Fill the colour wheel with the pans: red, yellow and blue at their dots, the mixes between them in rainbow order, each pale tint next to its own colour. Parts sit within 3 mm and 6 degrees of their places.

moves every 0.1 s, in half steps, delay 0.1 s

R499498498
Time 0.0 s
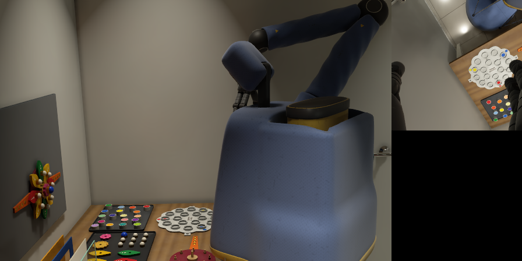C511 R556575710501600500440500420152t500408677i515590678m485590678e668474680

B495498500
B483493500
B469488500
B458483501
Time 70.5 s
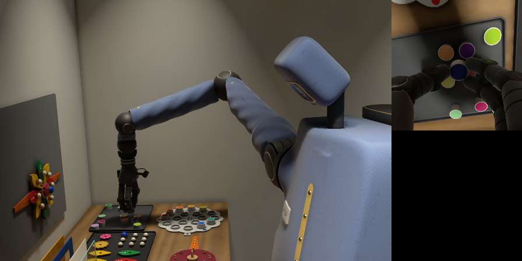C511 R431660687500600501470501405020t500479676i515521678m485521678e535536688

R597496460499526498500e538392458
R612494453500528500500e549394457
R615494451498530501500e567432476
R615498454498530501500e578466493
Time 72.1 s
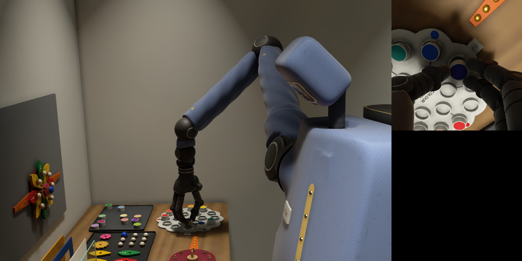C511 R490664663501600500421501439020t500479676i515521678m485521678e571505677

hold
R504502500
R504508500
R503514498
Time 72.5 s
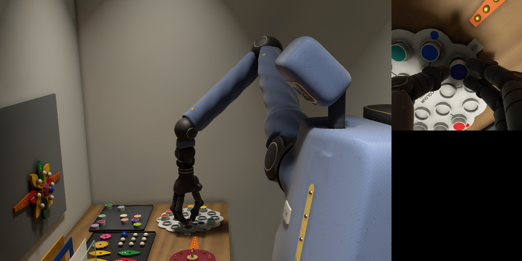C511 R490665663501600500421501439020t500479676i515521678m485521678e571506677

R503516498
R502514499
R502510499
hold
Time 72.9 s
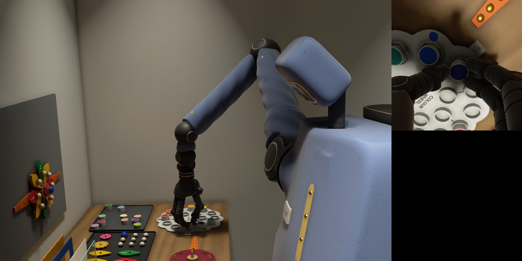C511 R490668663501600500421501439020t500479676i515521677m485521678e570508679

hold
Rt500506498i500497499m500496499
R503498498t500502500i500499500m500499500
R503492498t500499500i500501500m500501500
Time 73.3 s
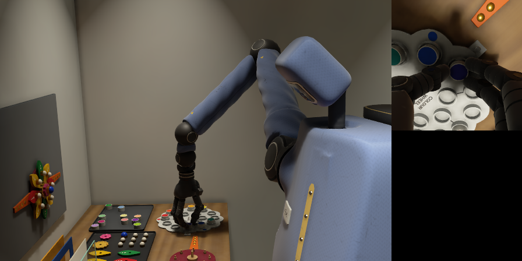C511 R490669663501600500421500439020t500479676i515521677m485521677e569508679

R501484497t500498500i500502500m500502500
R496474498500504500500t500497500i500503500m500503500
R487468501500510500500t500497500i500503500m500503500
R463468504502522499500t500497500i500502500
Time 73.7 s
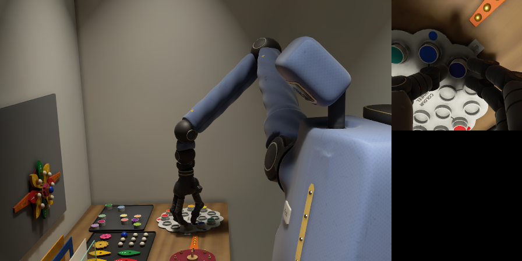C511 R489666663501600500420501441025t500476677i515524678m485523678e570507678

R434476507502532499500
R407486509502538496500m500501500e429540522
R392494511502540496500e412552525
R388500512501540497500i500501500e408562525
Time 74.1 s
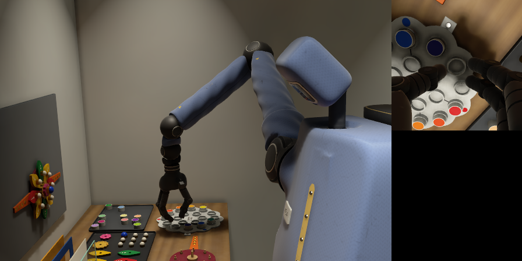C511 R474662665503600501408503461029t500473677i515525678m485525678e563510680

R390500511501540497500t500499500e411566523
R398502510502538499500e414564517
R407504509502536499500e427572518
R422504507502534499500m500501500e439572518
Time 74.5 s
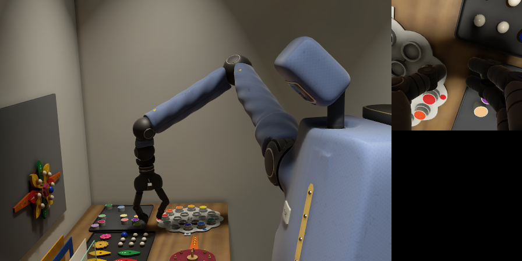C511 R451663668506600500401506489031t500473677i515526678m485525678e544522684

R439504507502534499500
R458502504502528499500
R479502501500518500500
R492498498
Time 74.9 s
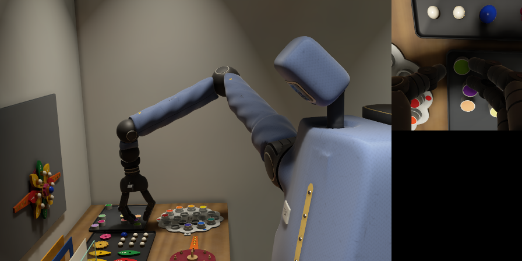C511 R439664670508600499401508511031t500472677i515526678m485526678e533533686

R500496500501502502500
R502496499
hold
hold
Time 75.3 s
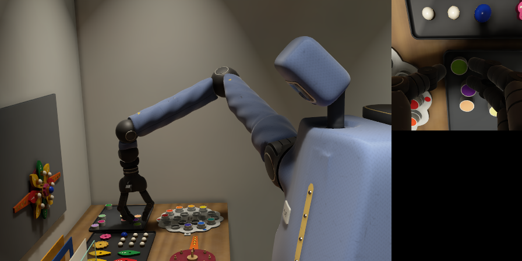C511 R439664670507600499401508513031t500472677i515526678m485526678e532534686

R502500499
R502506499
R502514499
R502520499
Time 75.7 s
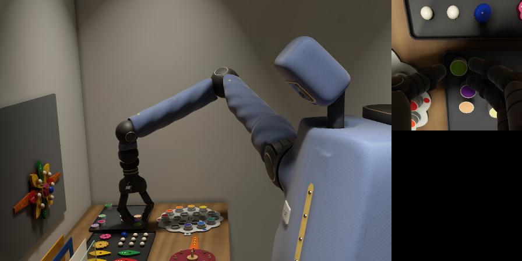C511 R439666670507600499401507513031t500472677i515526678m485526678e531534686

R502518499
R503514498
R503506498
hold
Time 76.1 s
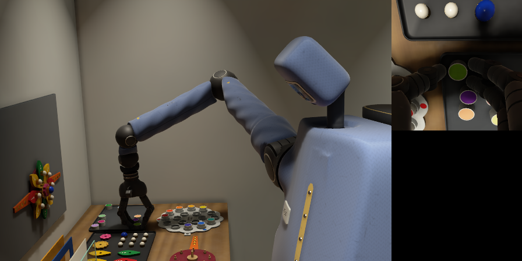C511 R439670670507600499401508513031t500472677i515526678m485526678e530537687

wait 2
Rt500502499i500499500m500499500
Rt500506499i500496500m500496500
Rt500505500
Rt500504500i500496500m500496500
Rt500499500i500496500m500496500
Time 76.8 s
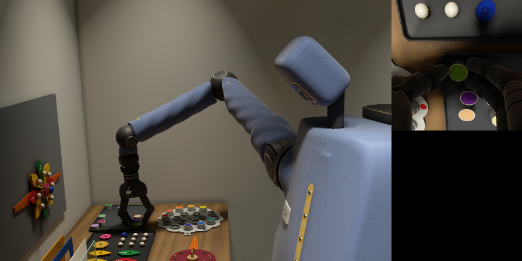C511 R439670670507600499401507513026t500475677i515523678m485523678e530537687

Ri500496500m500496500
Ri500496500m500495500
Ri500496500m500495500
Ri500496500m500500501
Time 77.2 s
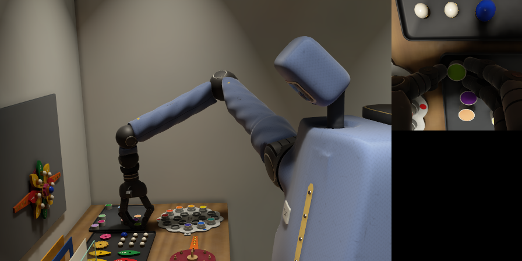C511 R439670670507600499401507513023t500473677i515519678m485519678e530537687

Rt500502500i500500499m500499500
Rt500505498i500499499m500497498
Rt500508498i500497499m500495498
Rt500506498m500496498
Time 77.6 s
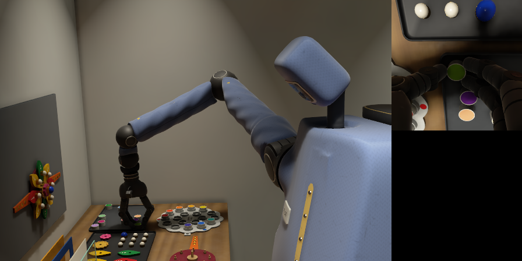C511 R439670670507600499401507513021t500474677i515518678m485518678e530537687

R502492499i500496499
R502484499
R503472498m500496499
R506462499500498500500
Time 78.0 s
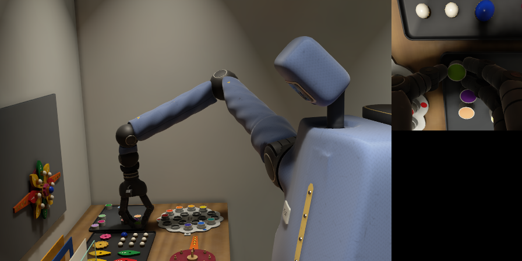C511 R439668670507600499401507513021t500475676i515518678m485518678e531536687

R519460505500494500500e515464491
R539462514501490502500t500506498m500495498e534454491
R564468525501486502500e548432483
R585480533499482503500e555416471
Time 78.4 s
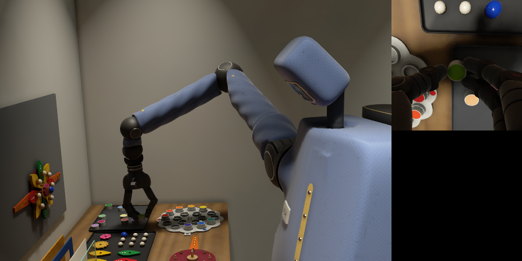C511 R444661672506600500400506507020t500475676i515518678m485518678e536529685

R598488539499482503500e564424475
R607494543501482502500t500507498i500495498e576448487
R611496545501482502500i500494498m500494498e583460490
R618498548499480503500e584460484
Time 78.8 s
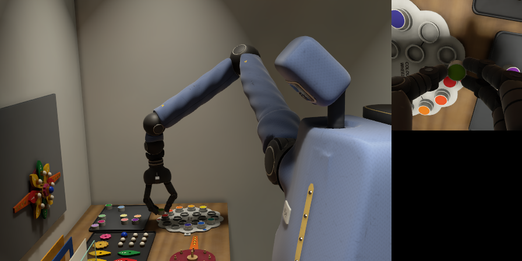C511 R465660681505600501400505494020t500475676i515518678m485518678e551513680

R622496548498480501500
R625498548500480500500
R622502548501480502500
R618508548501478502500
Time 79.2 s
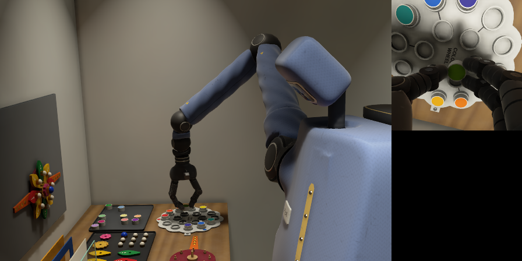C511 R490660691503600500402503480020t500475676i515518678m485518678e569503676

R611510545501480502500
R591514534500480500500e551500495
R567512525498482501500
R539510514500488500500
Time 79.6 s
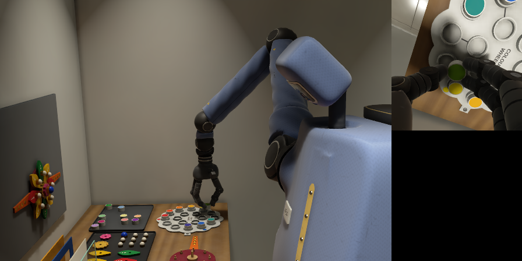C511 R510664699501600500406501465020t500475676i515518678m485518678e584499671

R518506506500494500500
R504502500
R502498499
hold
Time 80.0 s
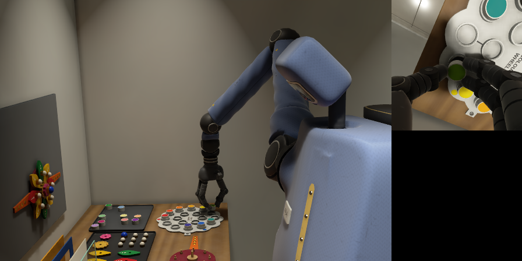C511 R514665701500600500408500461020t500475676i515518678m485518678e587499671

hold
R498502497
R497506495
R497512495
R498514497
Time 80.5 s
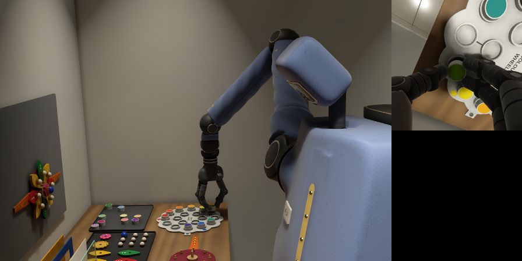C511 R514666701500600500408500461020t500475676i515518678m485518678e587500672

R501514497
R502510499
hold
hold
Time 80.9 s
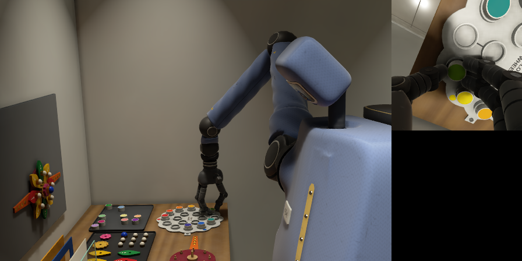C511 R513669700500600500408500461020t500475676i515518677m485518677e585502673

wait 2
R501496497t500504499i500497499m500497499
R501494497t500501500i500499500m500499500
R501490497t500498500i500502500m500502500
R499482498t500497500i500503500m500503500
R496474500502496499500t500497500i500504500m500504500
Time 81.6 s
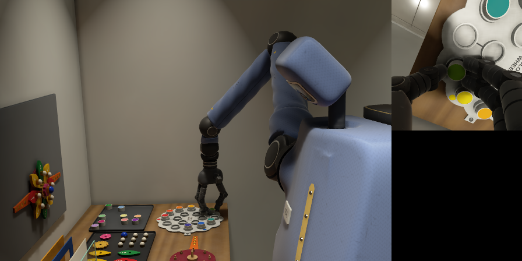C511 R513669700500600500408500461022t500474677i515518678m485519678e586501673

R485468502502488499500
R459470509500476500500t500501500i500505500m500505500
R429476515500466500500
R403486521501458497500
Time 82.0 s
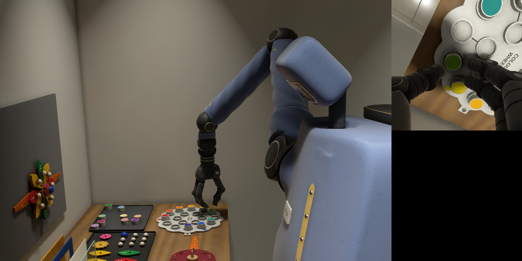C511 R509663701501600500412501453029t500471677i515523678m485523678e584499671

R389494525501456497500
R383498526502456499500i500501500
R383498526503456501500e399534519
R382496525503456501500m500501500
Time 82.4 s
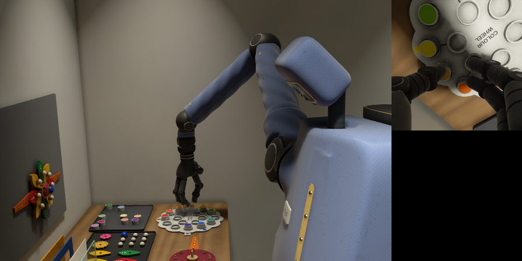C511 R487662707502600501430502428030t500473677i515525678m485525678e567503675

R383496524503458501500
R391496524503460501500
R398496524503460501500e418546512
R404494523504462502500
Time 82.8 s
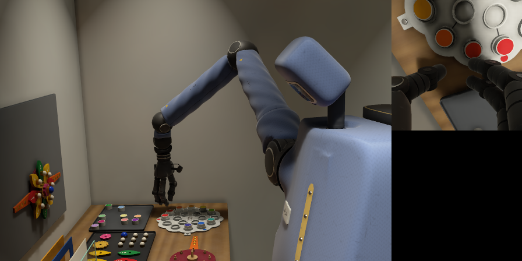C511 R463662713502600502456503410031t500473677i515526678m485526678e546509677

R409496520503466501500
R411496519503466501500
R411496519503466501500
R414496519504468502500
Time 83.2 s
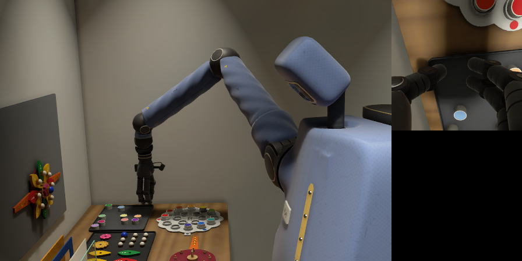C511 R442662718502600504481504402031t500473677i515526678m485526678e529515676

R416496520502468503500
R416496520502468503500e412528474
R415496518502468503500e410530470
R414498517504466502500e417544478
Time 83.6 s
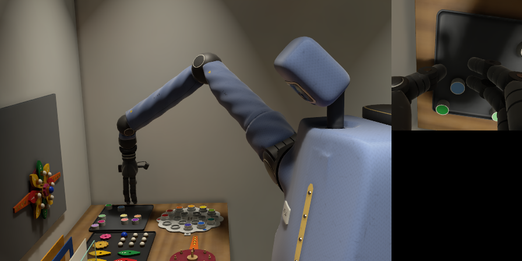C511 R424662723501600505505505400031t500473677i515526678m485526678e512519671

R415502518504464502500e427564491
R418502519502464503500e429562487
R430502516502462503500e432550480
R448500510504466502500
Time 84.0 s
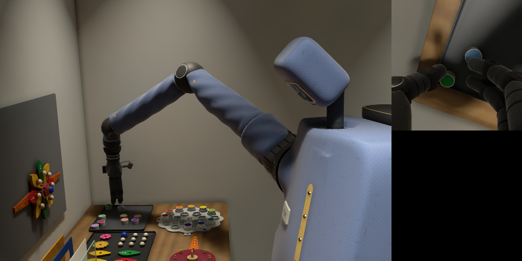C511 R405663727499600506530506405031t500473677i515526678m485526678e497527666

R472498503504478502500
R489498502501488502500
hold
hold
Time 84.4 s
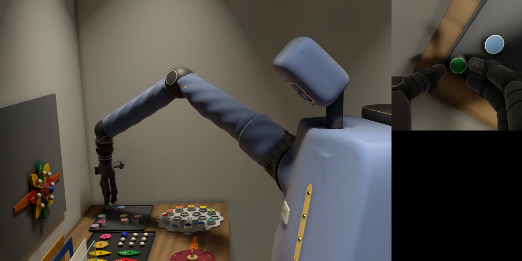C511 R398664729497600506546507412031t500473677i515526678m485526678e490531663

hold
hold
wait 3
R505494497
hold
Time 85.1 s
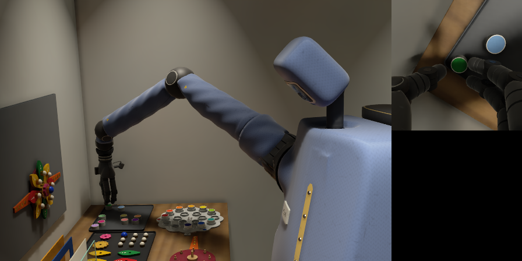C511 R397664729497600506547507412031t500473677i515526678m485526678e490531663

hold
hold
R503504501
R504510502
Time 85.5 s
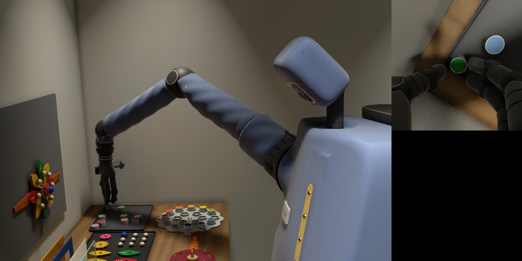C511 R398664729497600506547507412031t500473677i515526678m485526678e490530663

R505518501
R503520498
R503520498
R501514497
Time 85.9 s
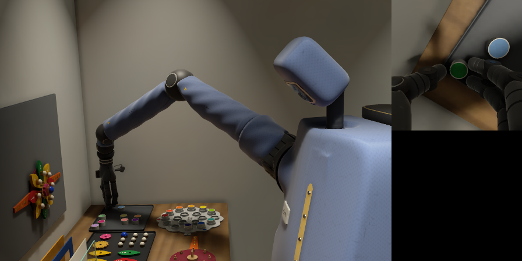C511 R398670729497600506546507412031t500473677i515526678m485526678e489534664

hold
hold
R503494498
hold
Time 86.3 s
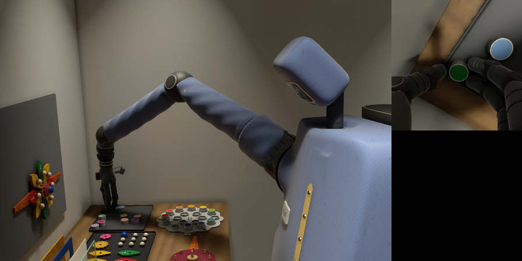C511 R398671729497600506546507412031t500473677i515526678m485526678e489534664

Rt500505500i500497500m500496500
Ri500496500
Rt500500499i500496500m500496500
R502496496t500499499i500496500m500496500
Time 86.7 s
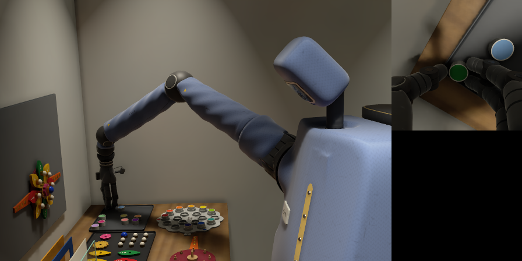C511 R398671730497600506546507412026t500475677i515523678m485523678e489534664

Ri500496500m500496500
Ri500496500m500496500
Ri500496500m500495500
Ri500496500m500495500
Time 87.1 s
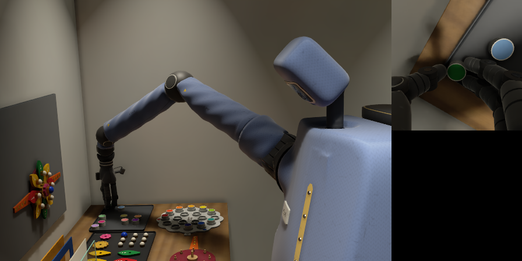C511 R398671729497600506546507412023t500473676i515519678m485519678e489534664

Ri500501500m500500499
Rt500504499i500499499m500499499
Rt500507498i500497498m500497498
Rt500508497i500495498m500495498
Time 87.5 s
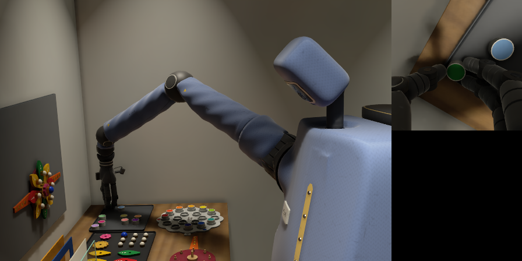C511 R398671729497600506546507412022t500473676i515518678m485518678e489534664

Rt500507498
R503488498
R503478498i500495499m500496499
R502466496
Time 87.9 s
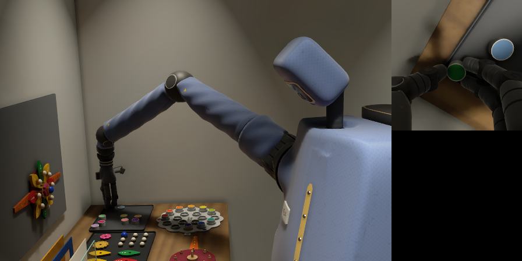C511 R398669729497600506546507412020t500475676i515518677m485518677e489533664

R509460495
R527460491500498500500
R551464483
R572474475499496498500e547460512
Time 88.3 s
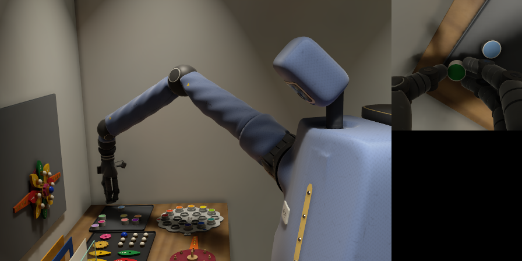C511 R401663728497600506547507412020t500475676i515518678m485518677e493529664

R585484470e555460514
R590490467497496499500e560466518
R593496468
R595496468498496497500
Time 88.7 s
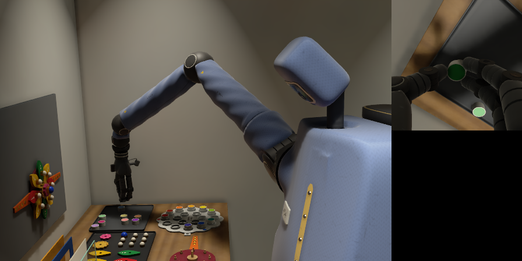C511 R418660722496600505550507413020t500475676i515518678m485518677e507517667

R599498466498496497500
R602496464
R610496462498496497500
R618494459498496497500e571464502
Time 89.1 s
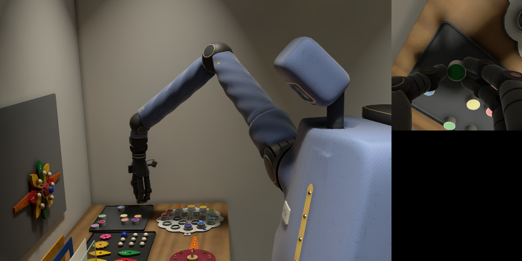C511 R439661715497600505552506415020t500475676i515518678m485518677e525509671

R624496458498496497500e573462498
R627496456498494497500e573462493
R627498456496494498500e571464490
R627496456496496498500
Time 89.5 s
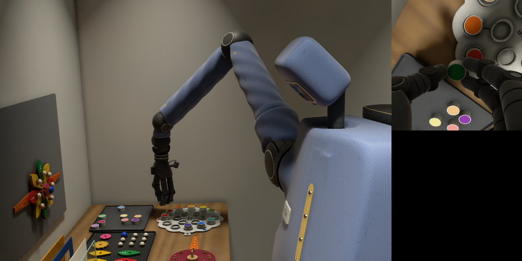C511 R465660706498600504555504417020t500475676i515518678m485518677e542499669

R627496456498496497500
R627500456498494497500
R626504457
R622508459498496497500e552476482
